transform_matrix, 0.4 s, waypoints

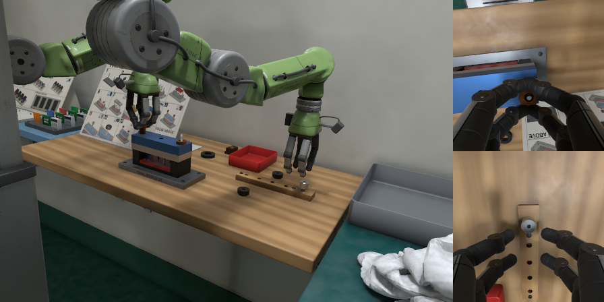R 512 -324 77, 0 1 -100, -100 0 0, 31, tips 18 -24 146, 18 24 147, -18 23 147, -18 -24 146. L 397 109 133, 2 6 -100, 13 99 6, 0, tips 19 3 146, 18 -3 146, -18 -2 146, -18 3 146. Base. Camera -312 -575 388, 82 47 -32, 51 -86 7
right matrix: 0.003 -1.000 -0.003 0.512 -1.000 -0.003 0.006 -0.324 -0.006 0.003 -1.000 0.077; gripper: 0.031; thumb: 0.018 -0.024 0.146; index: 0.018 0.024 0.147; middle: -0.018 0.023 0.147; ring: -0.018 -0.024 0.146
left matrix: -0.991 0.130 0.022 0.397 0.131 0.990 0.058 0.109 -0.015 0.060 -0.998 0.133; gripper: 0.000; thumb: 0.019 0.003 0.146; index: 0.018 -0.003 0.146; middle: -0.018 -0.002 0.146; ring: -0.018 0.003 0.146
base: 0.000 0.000 0.000

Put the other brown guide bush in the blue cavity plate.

right matrix: 0.003 -1.000 -0.003 0.512 -1.000 -0.003 0.006 -0.323 -0.006 0.003 -1.000 0.077; thumb: 0.018 -0.025 0.147; index: 0.018 0.023 0.147; middle: -0.018 0.024 0.147; ring: -0.018 -0.024 0.147
left matrix: -0.991 0.130 0.022 0.397 0.131 0.990 0.058 0.109 -0.014 0.060 -0.998 0.124; gripper: 0.001; thumb: 0.018 -0.003 0.143; index: 0.018 0.006 0.142; middle: -0.018 0.006 0.141; ring: -0.018 -0.006 0.141
